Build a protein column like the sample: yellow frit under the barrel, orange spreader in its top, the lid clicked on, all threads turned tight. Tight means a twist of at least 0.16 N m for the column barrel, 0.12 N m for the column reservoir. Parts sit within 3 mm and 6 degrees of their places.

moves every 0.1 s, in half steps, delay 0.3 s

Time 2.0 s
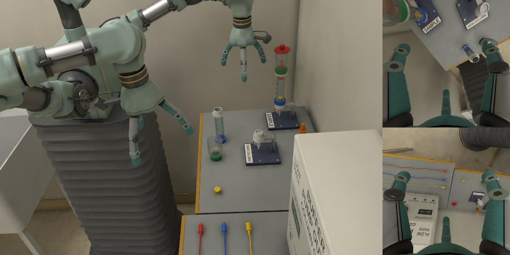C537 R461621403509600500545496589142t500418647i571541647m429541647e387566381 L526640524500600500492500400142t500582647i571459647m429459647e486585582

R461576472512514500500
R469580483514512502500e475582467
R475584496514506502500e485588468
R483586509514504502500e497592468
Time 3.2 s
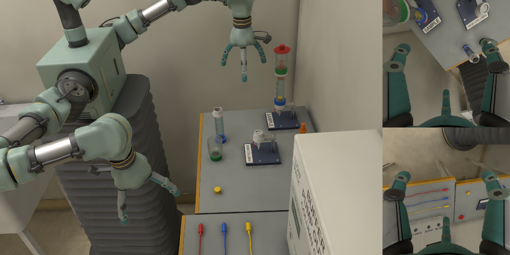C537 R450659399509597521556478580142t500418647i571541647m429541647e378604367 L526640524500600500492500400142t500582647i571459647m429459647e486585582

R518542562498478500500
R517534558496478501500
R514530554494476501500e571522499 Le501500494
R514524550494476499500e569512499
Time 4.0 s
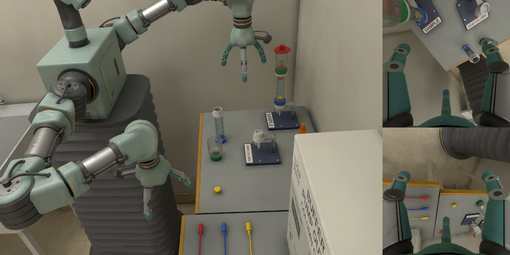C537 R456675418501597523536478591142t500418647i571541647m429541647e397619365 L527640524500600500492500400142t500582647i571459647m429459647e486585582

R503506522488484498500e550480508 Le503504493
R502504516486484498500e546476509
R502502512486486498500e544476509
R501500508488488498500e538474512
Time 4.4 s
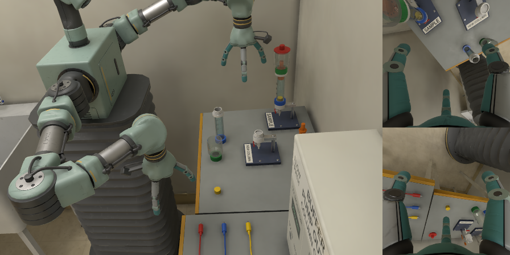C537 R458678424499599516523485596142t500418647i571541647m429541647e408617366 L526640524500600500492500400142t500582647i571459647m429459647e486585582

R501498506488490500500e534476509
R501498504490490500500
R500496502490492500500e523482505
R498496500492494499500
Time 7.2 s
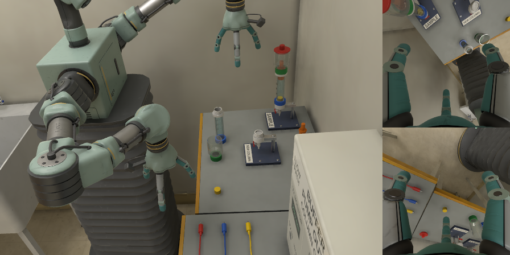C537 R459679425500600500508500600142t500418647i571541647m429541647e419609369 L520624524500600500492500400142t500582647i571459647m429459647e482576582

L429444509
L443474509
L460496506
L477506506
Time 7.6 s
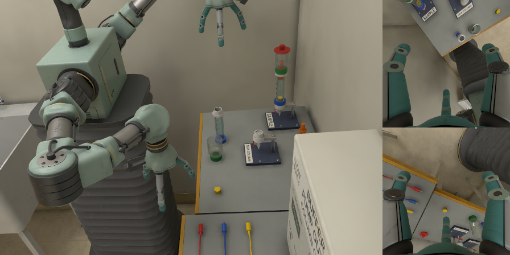C537 R459679425500600500508500600142t500418647i571541647m429541647e419609369 L506605525500600500492500400142t500582647i571459647m429459647e472563585

L488508504
L494506503
hold
hold
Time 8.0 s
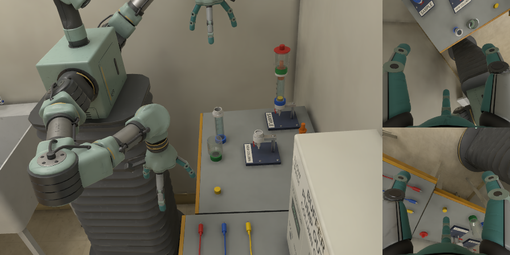C537 R459679425500600500508500600142t500418647i571541647m429541647e419609369 L501605526500600500492500400142t500582647i571459647m429459647e472563587

hold
hold
L499498504
L497496507
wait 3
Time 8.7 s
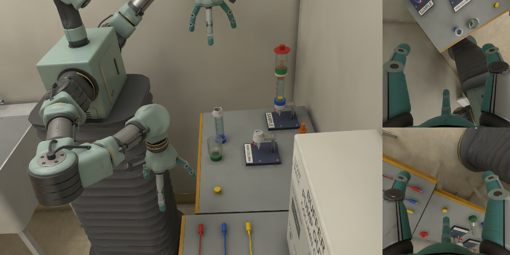C537 R459679425500600500508500600142t500418647i571541647m429541647e419609369 L501606526500600500492500400142t500582647i571459647m429459647e472563588

L496498503
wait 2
B506500504
B517500511
B531500520
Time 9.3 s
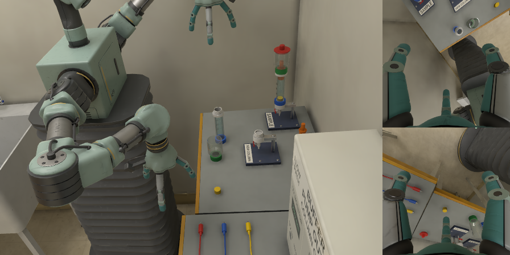C537 R459679425500600500508500600142t500418647i571541647m429541647e419609369 L501605526500600500492500400142t500582647i571459647m429459647e472563588

B540500526
B545501530
B545501529
B539501526
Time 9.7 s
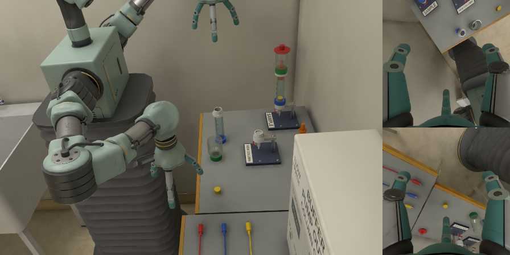C537 R471679428501600500504500600142t500418647i571541647m429541647e436608370 L509605530500600500496500400142t500582647i571459647m429459647e478563591

B528500519
B514500510
hold
hold
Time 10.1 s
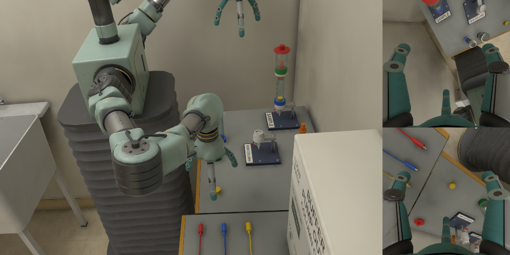C537 R494680433499600500497500600142t500418647i571541647m429541647e457608372 L526606538499600500503500400142t500582647i571459647m429459647e486563595

hold
hold
hold
hold
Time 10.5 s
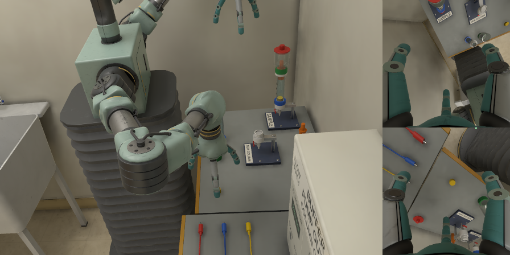C537 R494679434500600500496500600142t500418647i571541647m429541647e462609372 L523605539500600500504500400142t500582647i571459647m429459647e488562597

hold
hold
hold
hold
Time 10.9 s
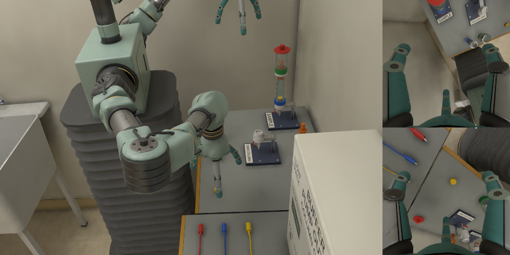C537 R496679434500600500496500600142t500418647i571541647m429541647e463608373 L526606539499600500504500400142t500582647i571459647m429459647e488563597

hold
hold
R501500504500496500500t500507500i494497500m506497500
R499502504500490500500t500512500i490494500m510494500 L496498503
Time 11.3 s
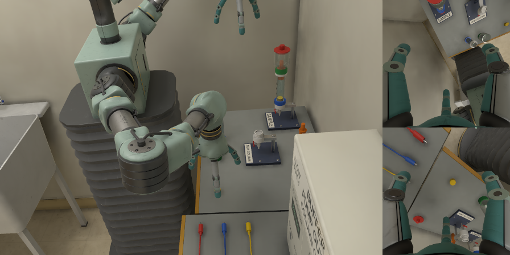C537 R495679434500600500496500600142t500418647i571541647m429541647e462609373 L525605539500600500504500400142t500582647i571459647m429459647e488563597

R497508507500476500500t500511500i490494500m510494500
R498514510500464500500t500509499i491495499m509495499
R498520514500448500500t500506500i491495500m509495500
R500522516500438498500t500505500i490495500m510495500
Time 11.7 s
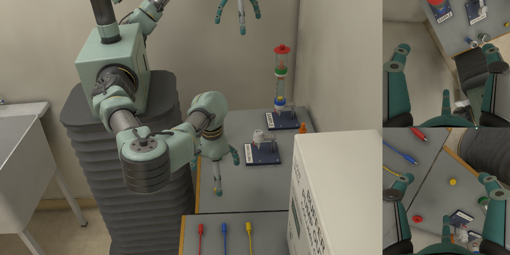C537 R496679434500600500493500600130t500427647i563536647m437536647e463609373 L525606539500600500504500400142t500582647i571459647m429459647e488563597

R500524516500432498500t500505500i490494500m510494500
R498524516500432498500t500507500i490494500m510494500
R496526515500432500500t500508500i490494500m510494500e526494514
R496524515500432500500t500508500i490494500m510494500
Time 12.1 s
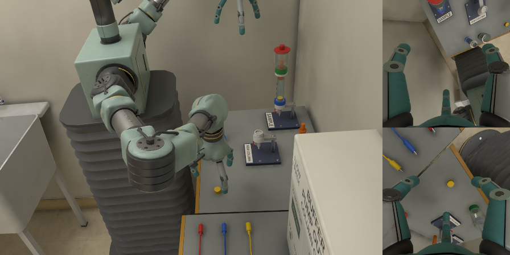C537 R496684436500600500459500591105t500436647i550529647m450529647e466609374 L525605539500600500504500400142t500582647i571459647m429459647e488563597

R496526515500432500500t500508500i490494500m510494500
R496524515500432500500t500508500i490494500m510494500
R496524513500438500500t500509500i496497500m504497500e520516509
R497520509500446500500t500511500i495497500m505497500e516520510
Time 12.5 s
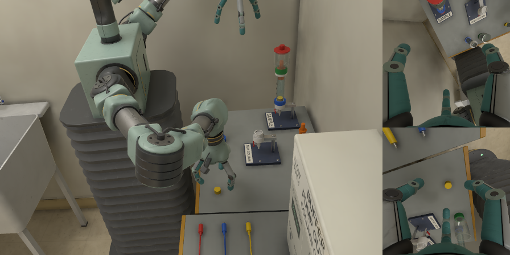C537 R496688439500600500426500568080t500446647i539523647m461523647e470609376 L525605539500600500504500400142t500582647i571459647m429459647e488563597

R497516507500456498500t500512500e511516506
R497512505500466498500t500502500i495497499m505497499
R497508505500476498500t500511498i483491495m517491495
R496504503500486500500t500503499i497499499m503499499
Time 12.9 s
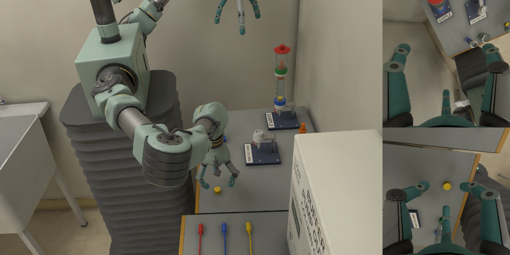C537 R495693440499600500408499539062t500458647i533519647m467519647e473611378 L525605539500600500504500400142t500582647i571459647m429459647e488563597

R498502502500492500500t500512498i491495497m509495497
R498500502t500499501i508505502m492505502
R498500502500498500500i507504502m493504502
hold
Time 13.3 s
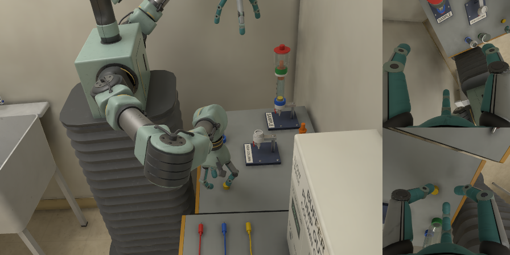C537 R495694440500600500404500529044t500465646i524514645m476514645e473611378 L525605539500600500504500400142t500582647i571459647m429459647e488563597

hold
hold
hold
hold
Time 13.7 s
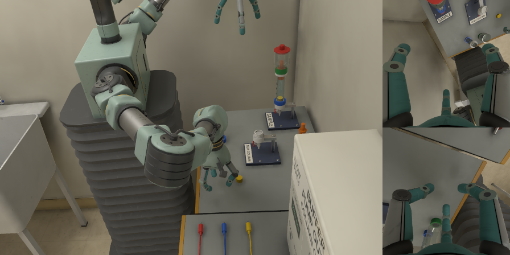C537 R495695440500600500404500527055t500464647i530518647m470518647e474611378 L525605539500600500504500400142t500582647i571459647m429459647e488563597

hold
R505494507500490500500t500505500i496497500m504497500
R516490512500478500500
R534484525500452500500t500505500i496497500m504497500
R552480534498428500500t500505500i496498500m504498500
R568482546500404500500t500505500i496498500m504498500e572460558
R577486551500394498500t500504499i495497499m505497499
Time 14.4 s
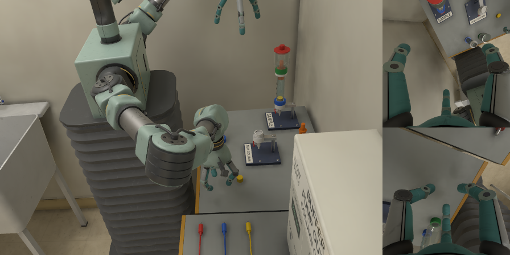C537 R496694441500600500403500523049t500468647i528516647m472516647e475611379 L525605539500600500504500400142t500582647i571459647m429459647e488563597

R570498546500402498500t500511496i485492494m515492494
R552508534500420498500t500503499i496498499m504498499
R530514522500446500500t500508498i492495497m508495497
R514512510500468500500t500495502i507504503m493504503
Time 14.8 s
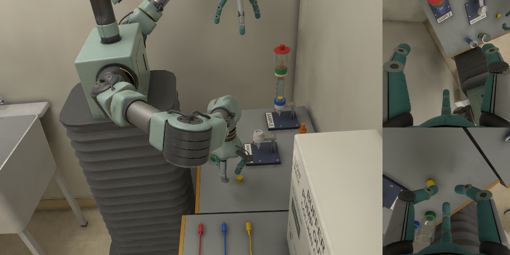C537 R507692448499600500403499475038t500473646i524514646m476514646e485605387 L525605539500600500504500400142t500582647i571459647m429459647e488563597

R503508504500486500500t500495502
R500504502
R498502502
L498498502
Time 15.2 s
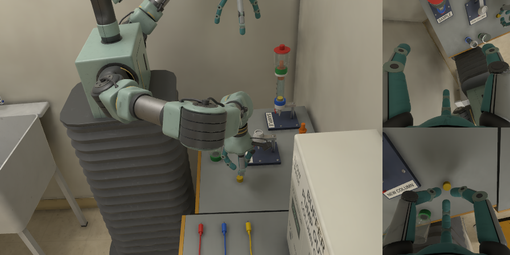C537 R514694452500600500421499439026t500478645i518510645m482510645e492604394 L525605539500600500504500400142t500582647i571459647m429459647e488563597

hold
hold
hold
R494506499t500502500i498499500m502499500
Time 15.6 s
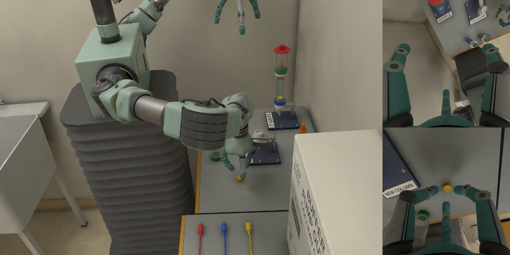C537 R514695452500600500421500438036t500474647i522513646m478513646e492604394 L525605539500600500504500400142t500582647i571459647m429459647e488563597

R492516499t500503499i496498499m504498499
R491530497500498500500t500502500i498499500m502499500e501538496
R494538499t500503499i497498499m503498499
R496536499t500502501i499499501m501499501
R498524500t500504501i497498501m503498501
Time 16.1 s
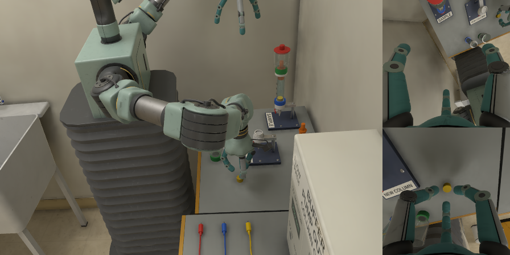C537 R514696452500600500421500439033t500476646i521512646m479512646e492605394 L525605539500600500504500400142t500582647i571459647m429459647e488563597

R498512502t500504501i497498501m503498501
Rt500505500i496498500m504498500
Rt500506500i495497500m505497500
Rt500506500i495497500m505497500
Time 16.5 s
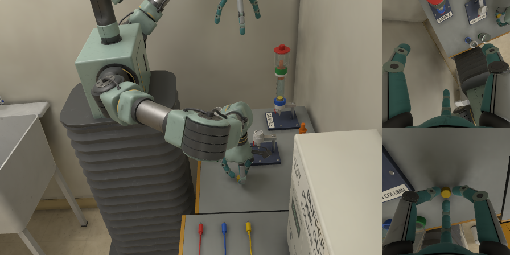C537 R514702452500600500422500438026t500479647i519511647m482511647e492611393 L525605539500600500504500400142t500582647i571459647m429459647e488563597

Rt500501500i499500500m502499500
R498496500t500504497i494496496m506497496
R498488500t500509495i489493493m511494493
R498476502t500512493i485491491m514492491
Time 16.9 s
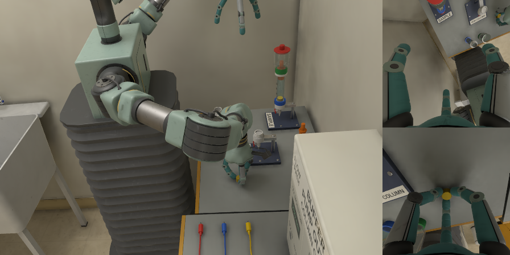C537 R514703452500600500422500438018t500484648i515509648m485509648e492611393 L525605539500600500504500400142t500582647i571459647m429459647e488563597

R501456508500490498500t500511495m513492493
R504438516500480498500
R514418528500462500500
R523404543500448500500
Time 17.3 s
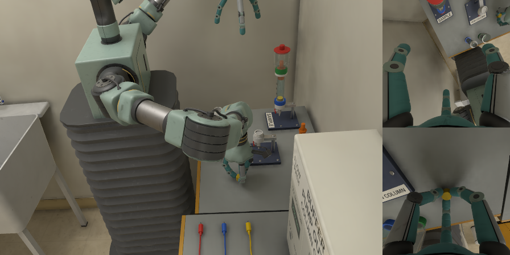C537 R514701452500600500422500438016t500485646i515508646m486508646e492611393 L525605539500600500504500400142t500582647i571459647m429459647e488563597

R536394561500436500500
R544392574500428500500
R552398585500426500500
R554408589500428500500
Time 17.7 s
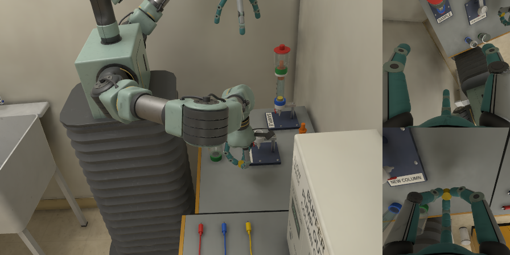C537 R517685458500600500442500419016t500485646i515508646m486508646e494600397 L525605539500600500504500400142t500582647i571459647m429459647e488563597

R552430587500434500500
R547452580500444500500
R538478563500456500500e533484570
R527498546500468500500
